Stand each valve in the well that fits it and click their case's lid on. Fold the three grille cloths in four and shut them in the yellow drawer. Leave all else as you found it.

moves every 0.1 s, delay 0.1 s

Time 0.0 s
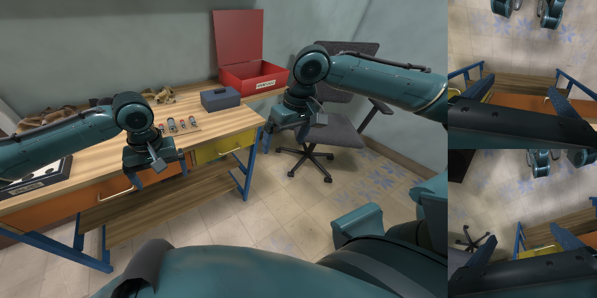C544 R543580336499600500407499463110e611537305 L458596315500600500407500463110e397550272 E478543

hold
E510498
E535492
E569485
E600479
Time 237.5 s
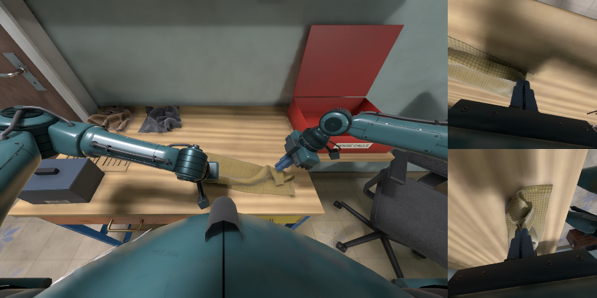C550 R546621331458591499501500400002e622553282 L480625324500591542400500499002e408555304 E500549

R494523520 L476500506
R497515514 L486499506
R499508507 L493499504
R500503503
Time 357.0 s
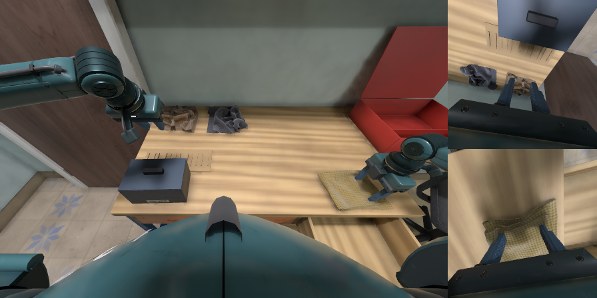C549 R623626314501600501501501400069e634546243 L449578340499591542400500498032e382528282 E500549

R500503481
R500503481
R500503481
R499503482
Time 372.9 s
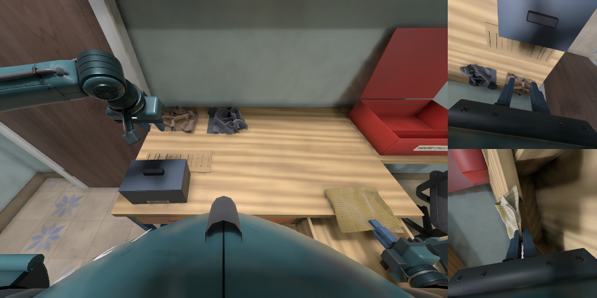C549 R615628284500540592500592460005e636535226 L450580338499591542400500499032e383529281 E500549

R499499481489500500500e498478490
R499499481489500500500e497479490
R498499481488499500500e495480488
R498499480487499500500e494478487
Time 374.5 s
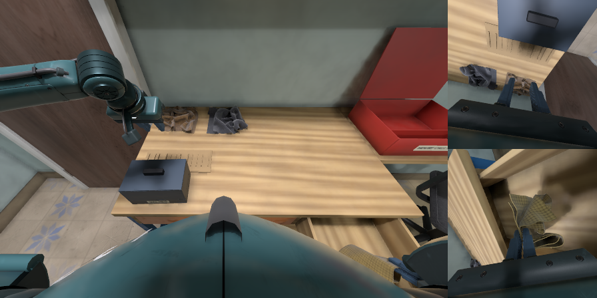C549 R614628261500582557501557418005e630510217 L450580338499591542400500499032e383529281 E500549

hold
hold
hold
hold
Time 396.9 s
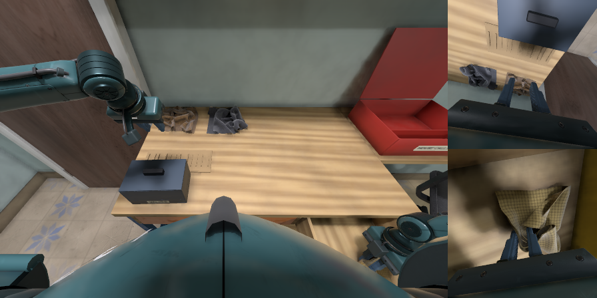C549 R616657264489597477503477403018e635535248 L450580338499591542400500499032e383529281 E500549

R498490518511501500500
R499485513508501500500
R500480506505501500500
R500478501
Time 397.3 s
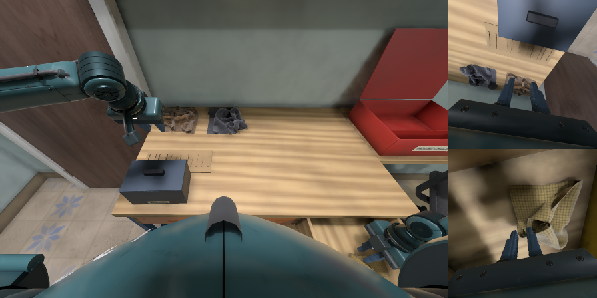C549 R616651269488599489502489401018e634527251 L450581338499591542400500499032e383529281 E500549

R501478497501500501500
R501479494502500502500
R501479492502501503500
R501479491501500503500
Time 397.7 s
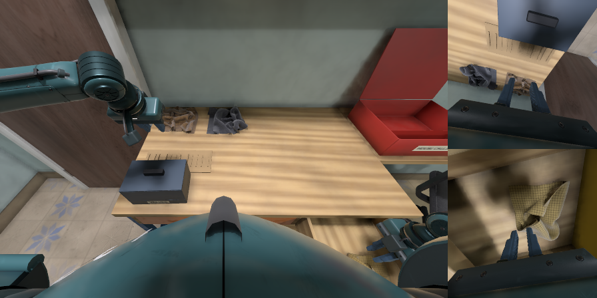C549 R616641267486599492501492400018e631515251 L450581338499591542400500499032e383529281 E500549

R501480491501500503500
R501480491502500503500
R501480492502500503500
R501484494501500503500
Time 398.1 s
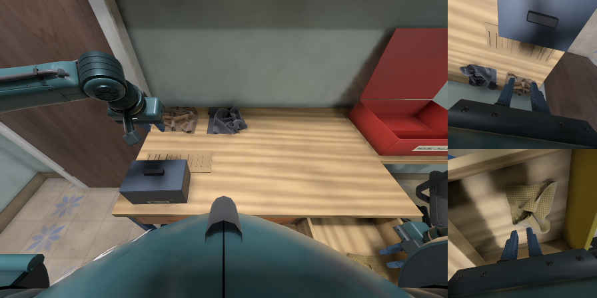C549 R617632263482598495502495400018e630507243 L450581338499591542400500499032e383529281 E500549

R500490496
R500496497
R500499499
hold
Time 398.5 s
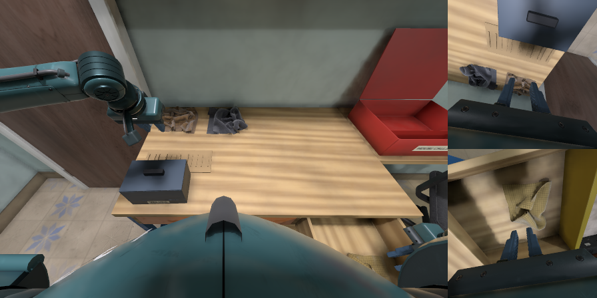C549 R617630262480598495502495400018e629505240 L450581338499591542400500499032e383529281 E500549

hold
R503500499500500499500
R507499498501500498505
R513497495502500495500
R519495492503500493507
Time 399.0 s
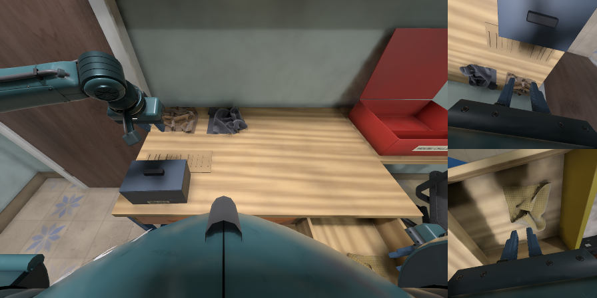C549 R619629261483598496501496400023e628503240 L450581338499591542400500499032e383529281 E500549

R525493490504501490500
R528492489505501489503
R527493490504500490500
R523494492503500491500
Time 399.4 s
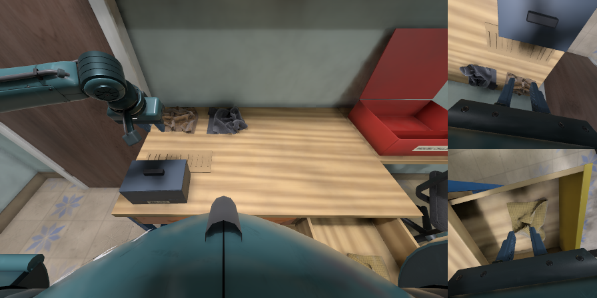C549 R630626257497600502501502400030e625498241 L450581338499591542400500499032e383529281 E500549

R516496494502500494500
R509498496501500497500
R504499498501500498500
hold
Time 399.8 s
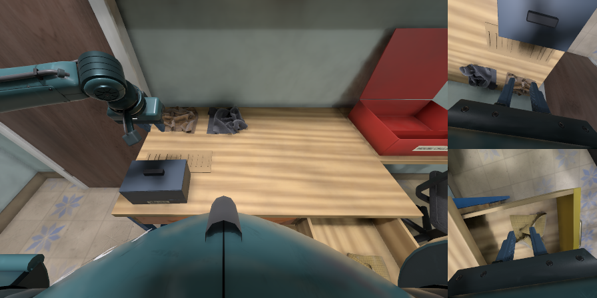C549 R636625255504600505501505400030e624496243 L450581338499591542400500499032e383529281 E500549

hold
hold
R499501500
R497502499499498501497
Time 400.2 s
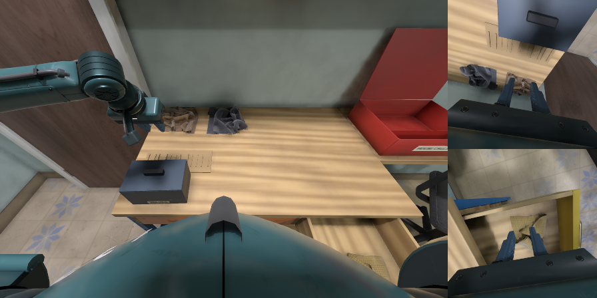C549 R636624255505600505501505400030e624496244 L450581338499591542400500499032e383529281 E500549

R493504498499495502500
R489507497499492503494
R485510496498488505500
R481512496497486506494
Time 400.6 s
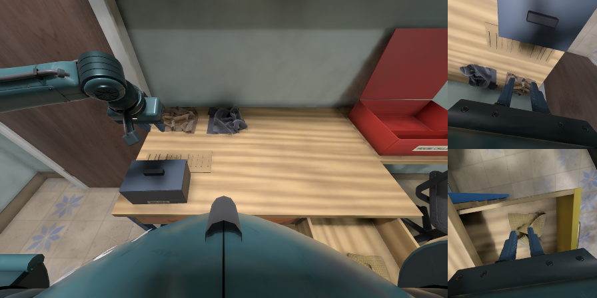C549 R632627254501600504510503401021e625498242 L450581338499591542400500499032e383529281 E500549

R479514495497485506500e505513506
R478514494497484506495
R479515494497483506500
R481515494497484505500
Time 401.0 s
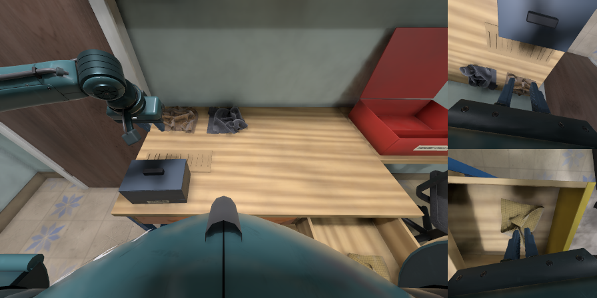C549 R622631254492600498533501406009e627503247 L449579340499591542400500498032e382528282 E500549

R484516494498487503500
R486515495499489503500e504516516
R486516496499490502500e510519491
R487520496500490501503e514524475
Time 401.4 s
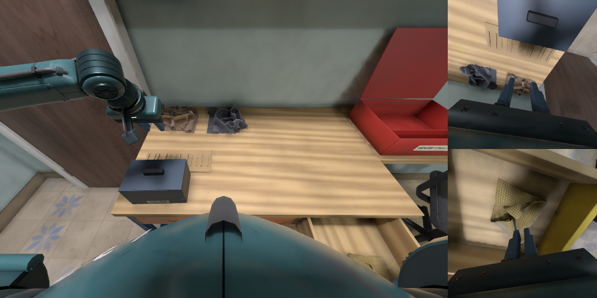C549 R615638251487599493551500414009e629511252 L449579340499591542400500498032e382528282 E500549

R488524496500489500503
R490521498500490500496
R493515498500493500500
R496509499500496500500
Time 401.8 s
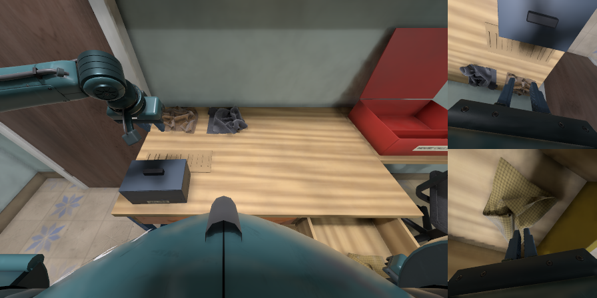C549 R611648248488599491563500422006e634523242 L450580338499591542400500499032e383529281 E500549

R498505499500498500500
hold
hold
R500505500
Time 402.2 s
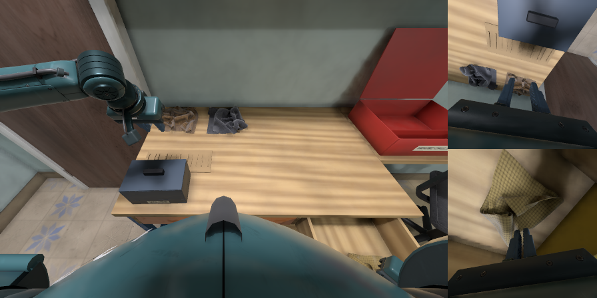C549 R611650247489599490565500424006e635524242 L450580338499591542400500499032e383529281 E500549

R499511500
R499516499
R499519500
R500517500
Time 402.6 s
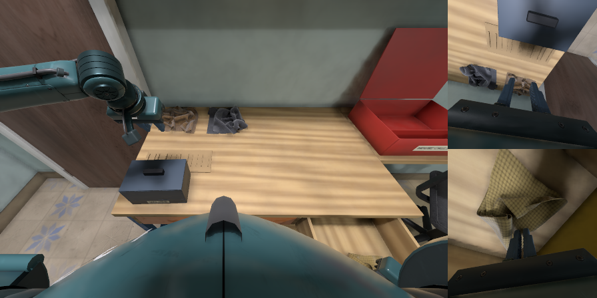C549 R610656247488599490565500424006e636531239 L450580338499591542400500499032e383529281 E500549

R500513500
R500507500
hold
hold
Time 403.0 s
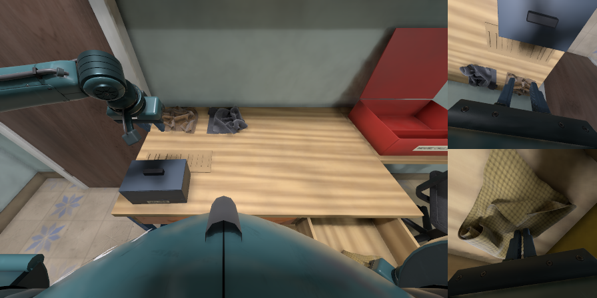C549 R610660247488599490565500424006e636535238 L450580338499591542400500499032e383529281 E500549

hold
hold
hold
R500502501
R500503501
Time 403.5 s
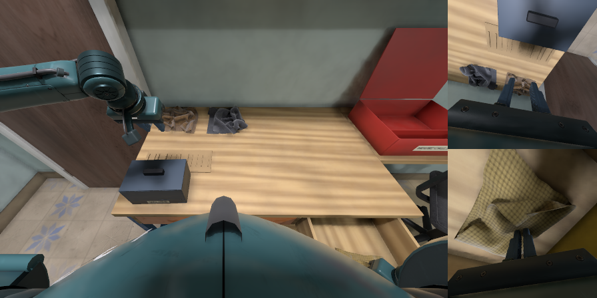C549 R610661247489599490565500424006e636535238 L450580338499591542400500499032e383529281 E500549

R500502500
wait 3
R500502500
R500503500
hold
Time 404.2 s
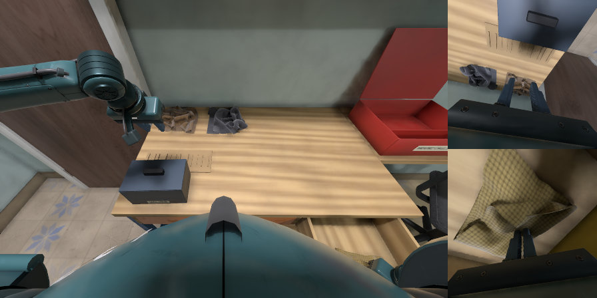C549 R610661247489599490565500424006e636536238 L450580338499591542400500499032e383529281 E500549

hold
hold
R499497500
R498492499500502500500
R498493499501508499500
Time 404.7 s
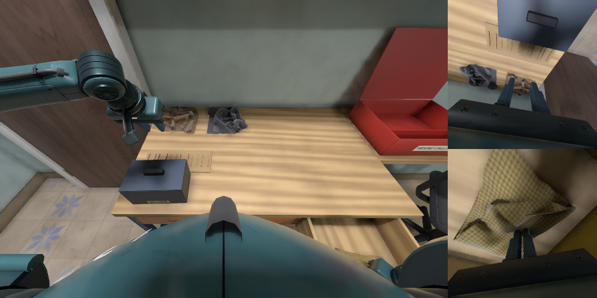C549 R610660247489599490564500423006e636534238 L450580338499591542400500499032e383529281 E500549

R498496500501514497500
R498498500501518497500
R499499500501519497500
R499499500500519497500
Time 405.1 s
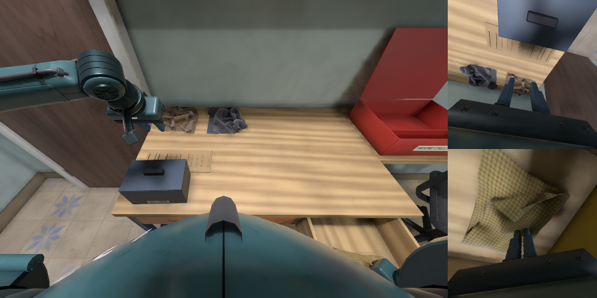C549 R609658247490599494546499411006e636533238 L450580338499591542400500499032e383529281 E500549

R499500500500519497500
R500500500501519497500
R500500500501520496500
R499499500500520496500
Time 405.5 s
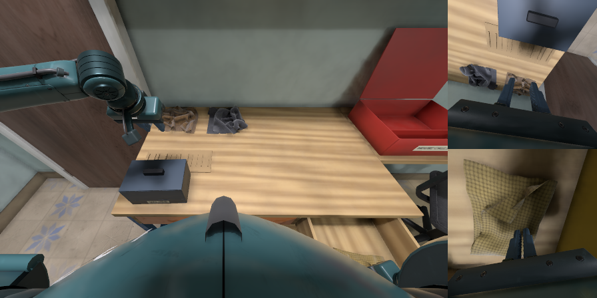C549 R609658247494600497519499402006e636533237 L450580338499591542400500499032e383529281 E500549

R499499500501519497500
R500500500501519497500
R500500500500520497500
R500500500499520497500
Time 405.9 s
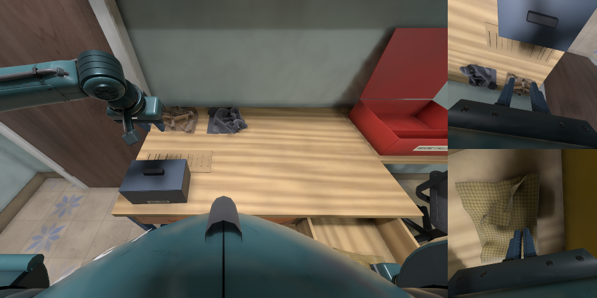C549 R609658247498600500490500400006e636534236 L450580338499591542400500499032e383529281 E500549

R500500500499519497500
R500500500499519497500
R500501500498520498500
R500501499498519498500
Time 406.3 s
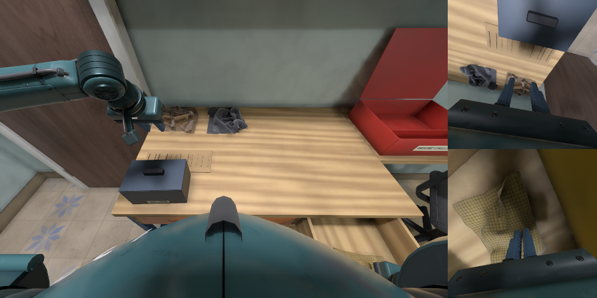C549 R609658247502600498461499408006e636535236 L450580338499591542400500499032e383529281 E500549

R500500500498519497500
R499500500498519498500
R500501500498519498500
R500501500498519498500
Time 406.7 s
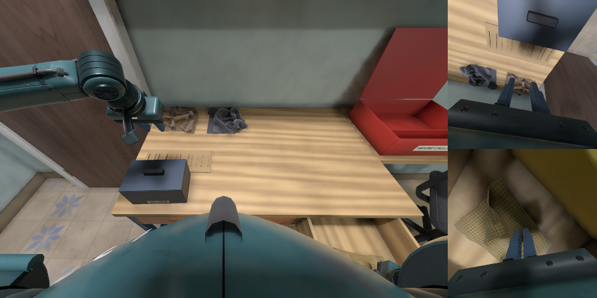C549 R609658247504600495436499423006e636536236 L450580338499591542400500499032e383529281 E500549

R500500500498519497500
R500501500499519497500
R500503500499517498500
R500507500499510499500
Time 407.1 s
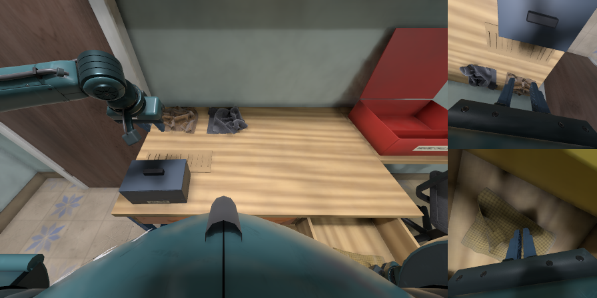C549 R609659247506599491417500444006e636538236 L450580338499591542400500499032e383529281 E500549

R500509500499504500500
R500507500
hold
hold
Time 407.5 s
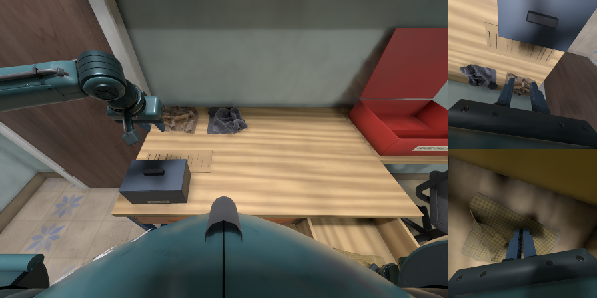C549 R609661247506599489414500450006e636541236 L450580338499591542400500499032e383529281 E500549

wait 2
R502501501500500500508
R504501503500500500517
R505501504
R505501504500500500514
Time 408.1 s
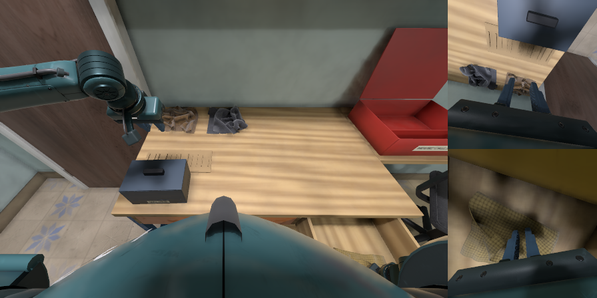C549 R610661247506599489413500450022e636540236 L450580338499591542400500499032e383529281 E500549

R505501503
R505502503500500500509
R505502503
R505501503500499500510
